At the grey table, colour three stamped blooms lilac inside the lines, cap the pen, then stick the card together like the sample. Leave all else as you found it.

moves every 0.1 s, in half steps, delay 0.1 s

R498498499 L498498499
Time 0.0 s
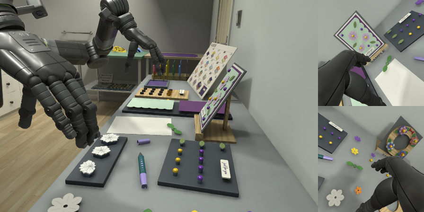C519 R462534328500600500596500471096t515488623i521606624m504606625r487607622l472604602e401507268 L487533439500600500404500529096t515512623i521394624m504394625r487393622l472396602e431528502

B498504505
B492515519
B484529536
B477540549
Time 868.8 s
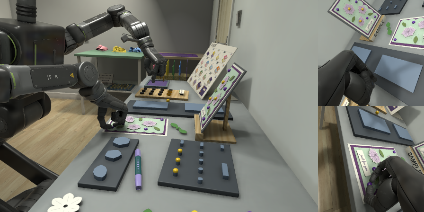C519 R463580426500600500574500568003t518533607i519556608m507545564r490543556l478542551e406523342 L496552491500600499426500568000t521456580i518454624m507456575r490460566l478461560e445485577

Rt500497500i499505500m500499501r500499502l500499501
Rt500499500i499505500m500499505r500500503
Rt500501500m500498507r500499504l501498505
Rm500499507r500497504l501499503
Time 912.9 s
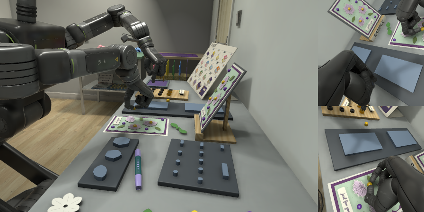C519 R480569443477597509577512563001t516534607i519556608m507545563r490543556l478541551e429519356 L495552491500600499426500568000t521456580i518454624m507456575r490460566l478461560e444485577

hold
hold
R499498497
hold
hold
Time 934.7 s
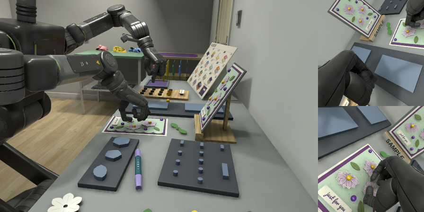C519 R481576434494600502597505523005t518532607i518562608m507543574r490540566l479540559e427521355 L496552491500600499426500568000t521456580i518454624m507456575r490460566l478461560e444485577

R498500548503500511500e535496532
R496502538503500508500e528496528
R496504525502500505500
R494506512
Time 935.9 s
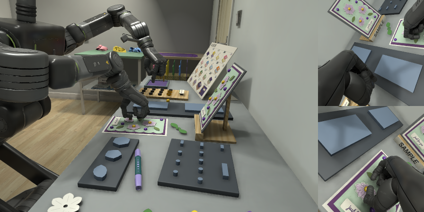C519 R479578443488599505597511523004t517533606i518562608m507543574r490540566l479540559e433522360 L495552491500600499426500568000t521456580i518454624m507456575r490460566l478461560e445485577

Rt500499501
hold
Rt501498502
hold
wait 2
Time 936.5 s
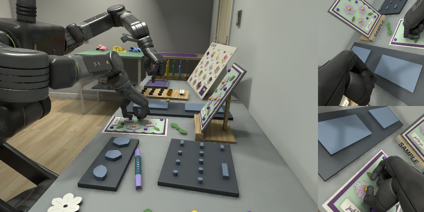C519 R479578443488599505597511523005t518532606i518562608m507543574r490540566l479540559e433522360 L495552491500600499426500568000t521456580i518454624m507456575r490460566l478461560e445485577

hold
Rt501498503
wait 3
R497504501
R498500499
R498498499
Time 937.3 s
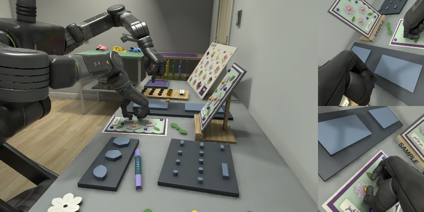C519 R479578443488599505597511523005t518532607i518562608m507543574r490540566l479540559e433521360 L495552491500600499426500568000t521456580i518454624m507456575r490460566l478461560e445485577

R498496499t500498502
R496492498
R492492498t500498501
R490492497t500500499
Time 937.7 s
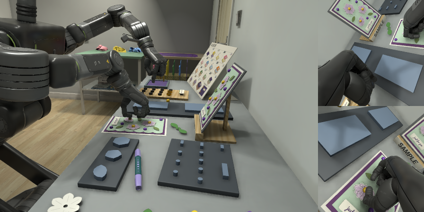C519 R479577443487599505597511523007t518531608i518562608m507543574r490540566l479540559e433521360 L496552491500600499426500568000t521456580i518454624m507456575r490460566l478461560e444485577

R488494498t500501498
R487496500
R488498501
R491502500
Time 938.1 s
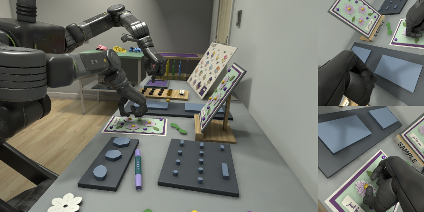C519 R477577442488599505597511523006t518531607i518562608m507543574r490540566l479540559e432521359 L495552491500600499426500568000t521456580i518454624m507456575r490460566l478461560e444485577

R494502499
R496502500
R497502501
R500502500
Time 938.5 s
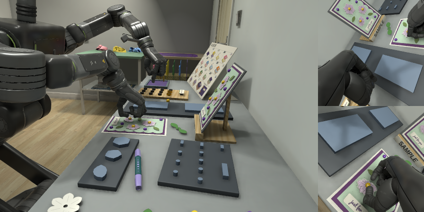C519 R476577443488599505597511523006t518532606i518562608m507543574r490540566l479540559e432521359 L496552491500600499426500568000t521456580i518454624m507456575r490460566l478461560e444485577

R502502501
R504500502
R504500502
hold
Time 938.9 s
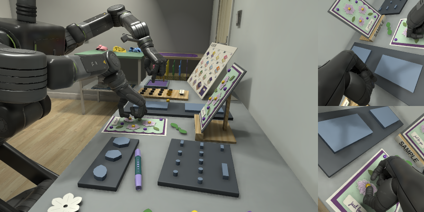C519 R477578443488599505597511523006t518531606i518562608m507543574r490540566l479540559e432522360 L496552491500600499426500568000t521456580i518454624m507456575r490460566l478461560e444485577

R502498501
Rt499501500
hold
hold
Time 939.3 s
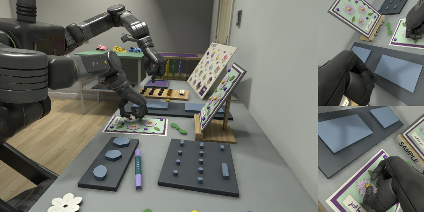C519 R477578443487599505597511523005t517532606i518562608m507543574r490540566l479540559e432522360 L496552491500600499426500568000t521456580i518454624m507456575r490460566l478461560e444485577

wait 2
R496498498
R494498499
R494498499
R494498499
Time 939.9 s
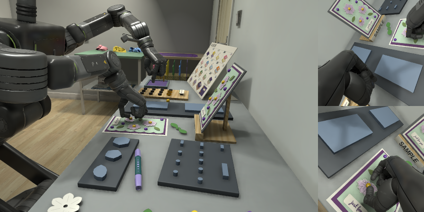C519 R477578443488599505597511523005t517532606i518562608m507543574r490540566l479540559e432522360 L496552491500600499426500568000t521456580i518454624m507456575r490460566l478461560e444485577

hold
hold
R499500502
hold
R502500501
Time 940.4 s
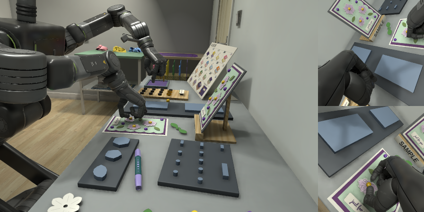C519 R477578443488599505597511523005t517532606i518562608m507543574r490540566l479540559e432522360 L496552491500600499426500568000t521456580i518454624m507456575r490460566l478461560e444485577

R503500499
R502500501
R502500501t501500500
hold
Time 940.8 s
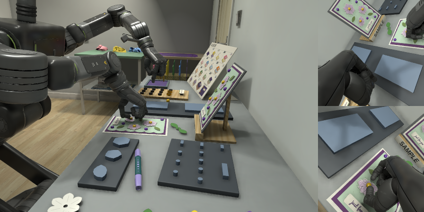C519 R477578443487599505597511523005t517532606i518562608m507543574r490540566l479540559e432522360 L496552491500600499426500568000t521456580i518454624m507456575r490460566l478461560e444485577

R500498500
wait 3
R498496499
R496492500
R495488497501500498500
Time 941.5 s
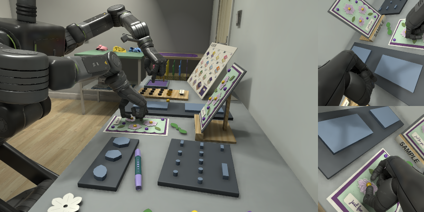C519 R478578443487599505597511523005t518532606i518562608m507543574r490540566l479540559e432522360 L496552491500600499426500568000t521456580i518454624m507456575r490460566l478461560e444485577

R494484495501498494500
R493484487499496488500
R489486478498494481500e474494473
R488492471499492475500e462500465
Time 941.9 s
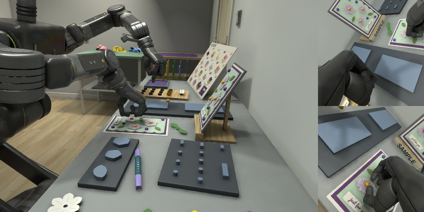C519 R477576441495600504597504526005t518532606i518562608m507543574r490540566l479540559e429521357 L496552491500600499426500568000t521456580i518454624m507456575r490460566l478461560e444485577

R486498470499492472500
R487504473499492475500
R491508482499494484500
R496510491500496491500
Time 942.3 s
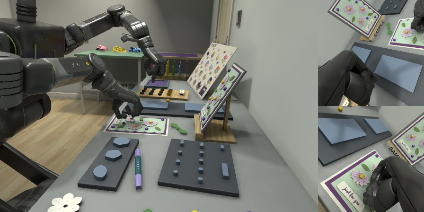C519 R475576436510599504595489530005t518532606i518562608m507543574r490540566l479540559e422523350 L495552491500600499426501568000t521456580i518454624m507456575r490460566l478461560e444485577

R497512496
R498512499501500498500
R498508499
R497504501
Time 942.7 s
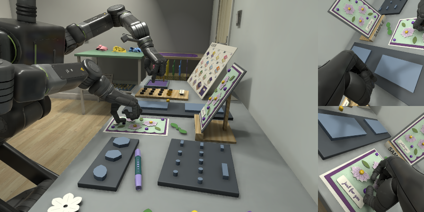C519 R475578435513599505594486531005t518533606i518562608m507543574r490540566l479540559e420525350 L496552491500600499426500568000t521456580i518454624m507456575r490460566l478461560e445485577

R497504501
Rt499499501
R500500500
R500498500t500498502
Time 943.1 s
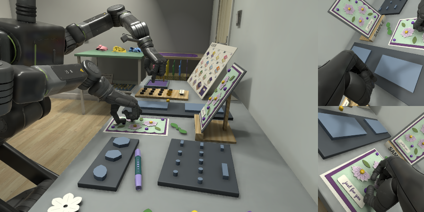C519 R475578435513599505594486531004t517533605i518562608m507543574r490540566l479540559e420525350 L495552491500600499426500568000t521456580i518454624m507456575r490460566l478461560e445485577

R500494500
R496488498
R491484495t500498501
R486484488t500500499
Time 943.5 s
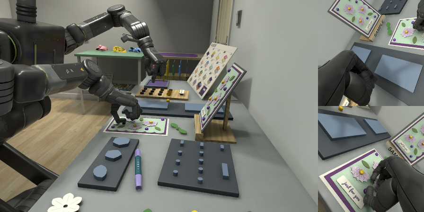C519 R475577435513599505594486531006t518532607i518562608m507543574r490540566l479540559e420525349 L496552491500600499426500568000t521456580i518454624m507456575r490460566l478461560e445485577

R475488478
R466492469
R466498469
R473504475
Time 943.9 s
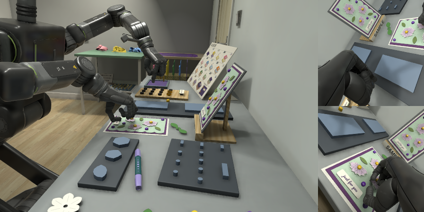C519 R470575430513599505594486531005t518532606i518562608m507543574r490540566l479540559e413524345 L495552491500600499426500568000t521456580i518454624m507456575r490460566l478461560e444485577

R481510484
R492514494
R496512498
R500508500e504498502
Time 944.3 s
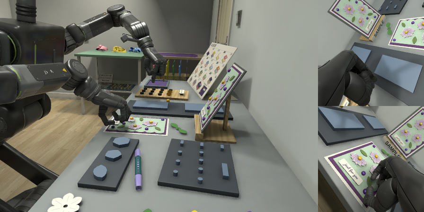C519 R467578427513599505594486531005t518532606i518562608m507543574r490540566l479540559e409525343 L496552491500600499426500568000t521456580i518454624m507456575r490460566l478461560e445485577

R497504501
R499504502t500500501
hold
R500502500
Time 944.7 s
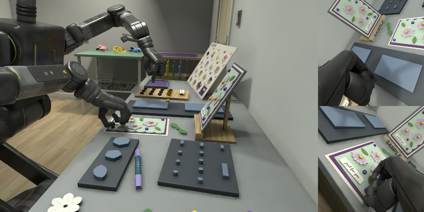C519 R467578427513599505594486531005t517533605i518562608m507543574r490540566l479540559e410524343 L495552491500600499426500568000t521456580i518454624m507456575r490460566l478461560e445485577

R498498499t500499502
R498496499
Rt500499502
hold
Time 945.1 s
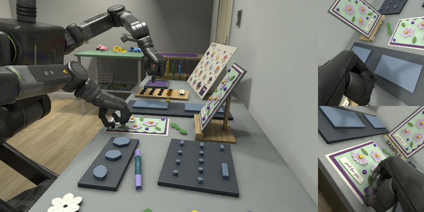C519 R467578427513599505594486531005t518533606i518562608m507543574r490540566l479540559e410524343 L496552491500600499426500568000t521456580i518454624m507456575r490460566l478461560e445485577

hold
R500492500
R504486500t500498501
R516484499t500499500
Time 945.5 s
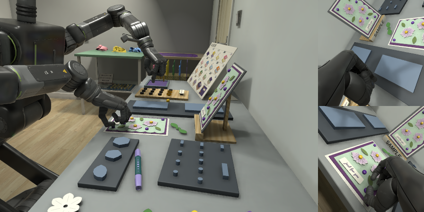C519 R467577427513599505594486531005t517532607i518562608m507543574r490540566l479540559e410524343 L495552491500600499426500568000t521456580i518454624m507456575r490460566l478461560e445485577

R532486499t500500499
R551490497
R568492495
R578496493e533490519
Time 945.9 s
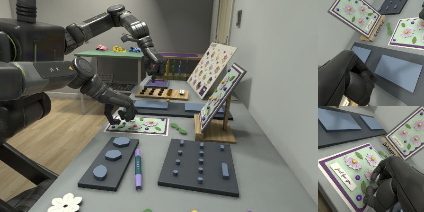C519 R475575426513599505594486531005t518532607i518562608m507543574r490540566l479540559e413523345 L495552491500600499426500568000t521456580i518454624m507456575r490460566l478461560e445485577

R581496492
R571498494
R559502495
R538506497
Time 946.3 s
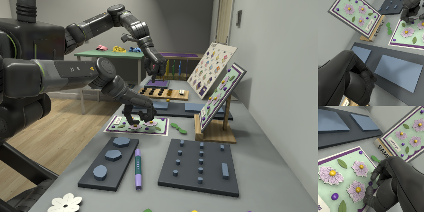C519 R491575425513599505594486531005t518532607i518562608m507543574r490540566l479540559e420521349 L496552491500600499426500568000t521456580i518454624m507456575r490460566l478461560e445485577

R522510498
R509512500
R502512501
R498508499
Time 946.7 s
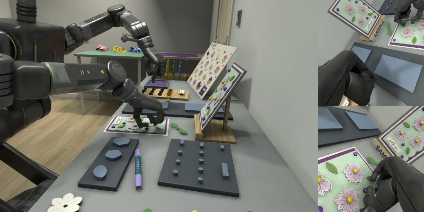C519 R495578425513599505594486531005t518532607i518562608m507543574r490540566l479540559e421523350 L495552491500600499426500568000t521456580i518454624m507456575r490460566l478461560e444485577

R498504499
R498504499
hold
hold
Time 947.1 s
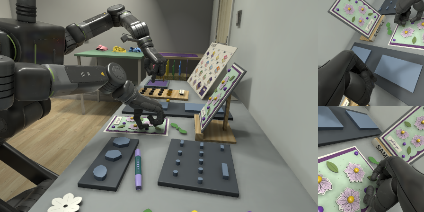C519 R495578425513599505594486531005t518533606i518562608m507543574r490540566l479540559e421523350 L495552491500600499426500568000t521456580i518454624m507456575r490460566l478461560e445485577

R498500499
R498496499
R498490499t500499502
R500486500500498500500
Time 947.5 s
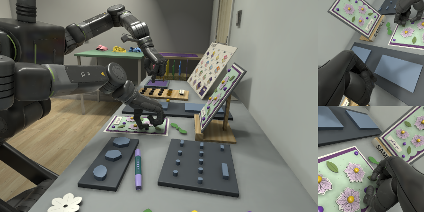C519 R495578425513599505594486531005t518532606i518562608m507543574r490540566l479540559e421523350 L496552491500600499426500568000t521456580i518454624m507456575r490460566l478461560e445485577

R503484499500494500500t500500501
R507488499499486502500t500500499
R512494499497478501500
R515500501498472504500e510482507
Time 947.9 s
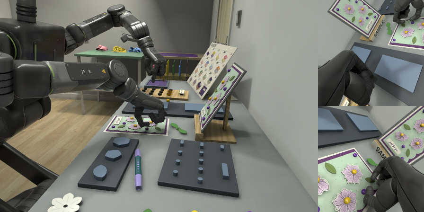C519 R497576425512599505592487538005t518532607i518562608m507543574r490540566l479540559e421521350 L495552491500600499426500568000t521456580i518454624m507456575r490460566l478461560e444485577

R517502502498470504500e512482508
R517504502499474502500e512488508
R511506501499480502500
R507508499500488500500
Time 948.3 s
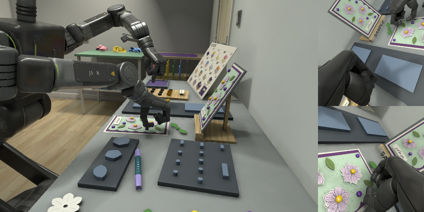C519 R500577425508599506582490556006t518532606i518562608m507543574r490540566l479540559e424518352 L496552491500600499426500568000t521456580i518454624m507456575r490460566l478461560e444485577

R502506501
R498506499
R497504501500500500500
hold
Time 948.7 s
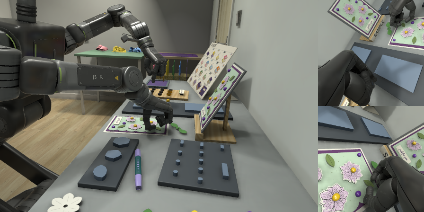C519 R501579425509599506581489557006t518532606i518562608m507543574r490540566l479540559e424519352 L495552491500600499426500568000t521456580i518454624m507456575r490460566l478461560e444485577

hold
hold
R500498500
hold
R501498503
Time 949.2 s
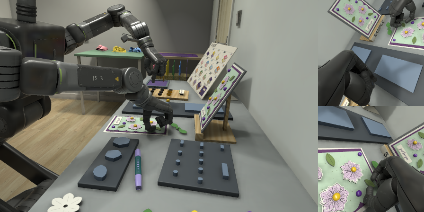C519 R501579425508599506581490557006t518532606i518562608m507543574r490540566l479540559e424519352 L496552491500600499426500568000t521456580i518454624m507456575r490460566l478461560e444485577

R501498503
R503498504
R504498505
hold
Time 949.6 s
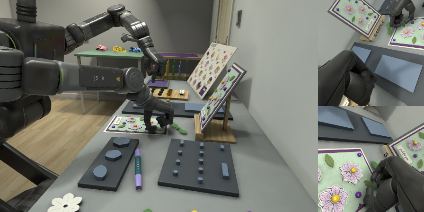C519 R502579426508599506581490557006t518532606i518562608m507543574r490540566l479540559e425519353 L496552491500600499426500568000t521456580i518454624m507456575r490460566l478461560e444485577

R503498504
hold
hold
hold
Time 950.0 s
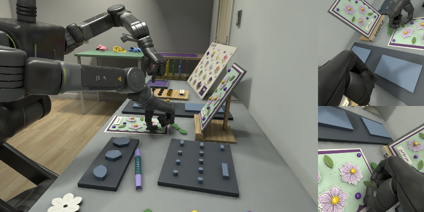C519 R502579426508599506581490557006t518532606i518562608m507543574r490540566l479540559e425519353 L496552491500600499426500568000t521456580i518454624m507456575r490460566l478461560e444485577

hold
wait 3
R498496499
R496492498
R496486500
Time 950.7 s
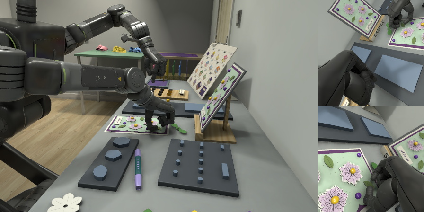C519 R502579426508599506581490557006t518532606i518562608m507543574r490540566l479540559e425519353 L496552491500600499426500568000t521456580i518454624m507456575r490460566l478461560e444485577

R492482507499500502500
R488482514496500503500
R483486525495500504500
R477490535494500508500
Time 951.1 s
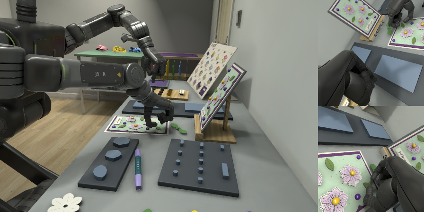C519 R501576428507600505581491557006t517532606i518562608m507543574r490540566l479540559e426518354 L495552491500600499426500568000t521456580i518454624m507456575r490460566l478461560e444485577

R477496540495500509500
R477500540495500509500
R483504529495500506500
R488504519495500504500
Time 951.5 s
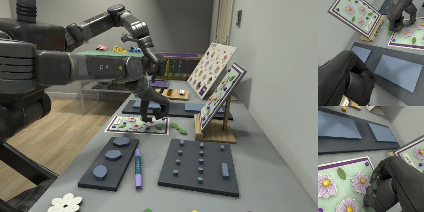C519 R496576436501600501582499558006t518532606i518562608m507543574r490540566l479540559e430516358 L496552491500600499426500568000t521456580i518454624m507456575r490460566l478461560e444485577

R492506507
R495508502
R496506498e500498500
R495504497
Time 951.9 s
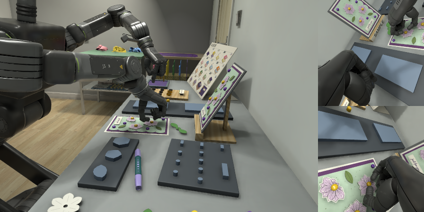C519 R495578437500600500582500558006t518532606i518562608m507543574r490540566l479540559e431517358 L496552491500600499426500568000t521456580i518454624m507456575r490460566l478461560e444485577

R495500497
R493500496
R493498496
R493498496
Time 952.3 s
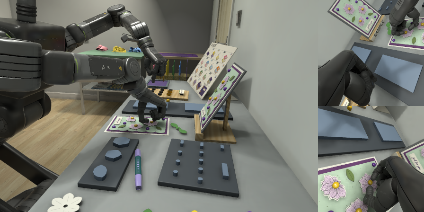C519 R494578436500600500582500558006t518532606i518562608m507543574r490540566l479540559e430516358 L496552491500600499426500568000t521456580i518454624m507456575r490460566l478461560e444485577

hold
hold
hold
hold
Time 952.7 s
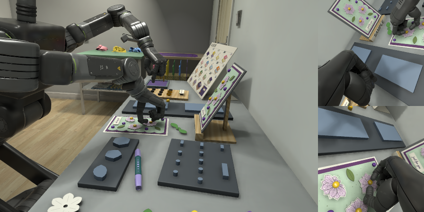C519 R494578436500600500582500558006t518532606i518562608m507543574r490540566l479540559e430517357 L496552491500600499426500568000t521456580i518454624m507456575r490460566l478461560e444485577

hold
R499492502
R501486503t500497500i500503500
R499472502t500495501i500505500
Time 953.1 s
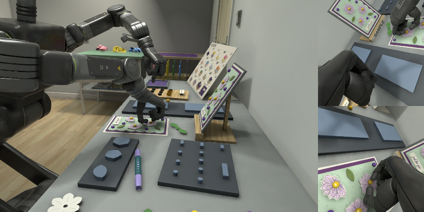C519 R494577436500600500582500558006t518531606i518562608m507543574r490540566l479540559e430516357 L496552491500600499426500568000t521456580i518454624m507456575r490460566l478461560e444485577

R498460499t500498500i500503500
R495446493500502500500t499494500i499506500
R489438486500504500500t499490501i499510500
R481436476500508500500t498487503i498515504e476468481
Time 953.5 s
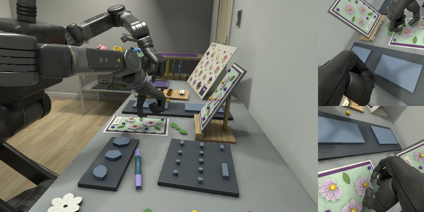C519 R494569435500600500582500557014t517526606i517568608m507543574r490540566l479540559e428512356 L496552491500600499426500568000t521456580i518454624m507456575r490460566l478461560e444485577

R475438469500512500500t497486508i498512507e469466477
R473442461500514500500i499508507
R472446458500516500500i499505505
R470448458500516500500t500497502
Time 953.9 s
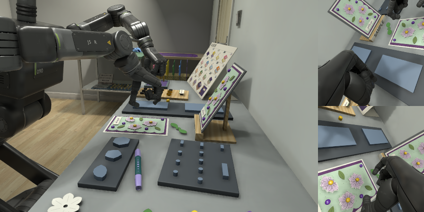C519 R488556427500600500587500549037t514511614i515583616m507543574r490540566l479540559e421506351 L495552491500600499426500568000t521456580i518454624m507456575r490460566l478461560e444485577

R470448458500516500500
R472448458500516500500
R472448458499516502500
R474452464499514502500
